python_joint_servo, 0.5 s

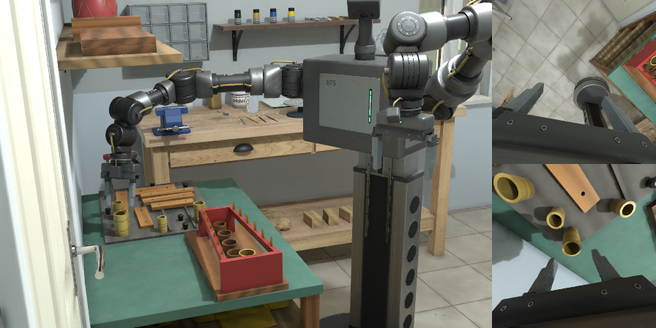R joints 92 47 -107 58 -62 14 73, 649 -488 118, 23 14 -96, -53 85 0, 65. L joints -38 140 43 100 -75 35 138, 499 389 364, 0 0 -100, 0 -100 0, 110. Torso joints 724. Base. Camera 1559 967 740, -68 -67 -29, -70 72 -3
right.servo_j([1.598, 0.821, -1.861, 1.011, -1.089, 0.239, 1.272])
right.gripper.move(0.065)
left.servo_j([-0.656, 2.439, 0.751, 1.752, -1.317, 0.616, 2.417])
left.gripper.move(0.110)
torso.move(0.724)
base.move(0.000, 0.000, 0.000)

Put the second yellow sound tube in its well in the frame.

right.servo_j([1.586, 0.817, -1.862, 0.998, -1.081, 0.237, 1.272])
